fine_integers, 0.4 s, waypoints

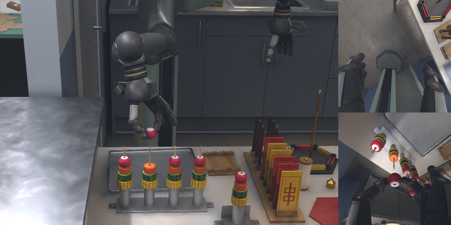R 443 -800 243, 31 -2 -95, 6 100 0, 27, tips 0 -23 145, 23 80 145, 0 22 146, -23 78 145. L 481 -62 280, 0 0 -100, 0 -100 0, 126, tips 0 76 145, 23 -74 147, 0 -74 147, -23 -74 147. Base. Camera 1195 -1807 855, -52 75 -41, 82 57 2
44341,-79965,24332,865,28238,-177,2714,0,-2280,14474,2303,7953,14472,0,2205,14595,-2303,7780,14497,48114,-6158,27990,-31410,-2,35,12610,0,7575,14486,2303,-7409,14653,0,-7409,14653,-2303,-7409,14653,0,0,0

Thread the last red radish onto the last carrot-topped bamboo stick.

44274,-80029,21761,867,28238,-179,1233,0,-1433,14178,2303,7915,14491,0,1017,14252,-2303,7742,14514,48115,-6149,27993,-31420,-3,19,12610,0,7576,14485,2303,-7410,14652,0,-7410,14652,-2303,-7410,14652,0,-8,-1
